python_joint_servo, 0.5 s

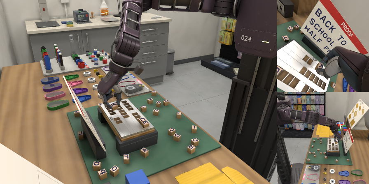R joints 99 47 -124 97 65 -57 75, 529 -240 117, -24 -2 -97, 94 -25 -22, 8, tips 13 25 104, 13 52 106, 6 38 53, -9 35 47, -18 35 43. Torso joints 747. Base. Camera 867 297 491, -57 -68 -46, -77 64 0
arm.servo_j([1.722, 0.824, -2.170, 1.691, 1.132, -0.987, 1.305])
arm.gripper.move(0.008)
arm.move_thumb(0.013, 0.025, 0.104)
arm.move_index(0.013, 0.052, 0.106)
arm.move_middle(0.006, 0.038, 0.053)
arm.move_ring(-0.009, 0.035, 0.047)
arm.move_little(-0.018, 0.035, 0.043)
torso.move(0.747)
base.move(0.000, 0.000, 0.000)

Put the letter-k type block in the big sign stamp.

arm.servo_j([1.713, 0.826, -2.171, 1.658, 1.142, -0.975, 1.270])
arm.gripper.move(0.000)
arm.move_thumb(0.015, 0.038, 0.100)
arm.move_index(0.015, 0.038, 0.101)
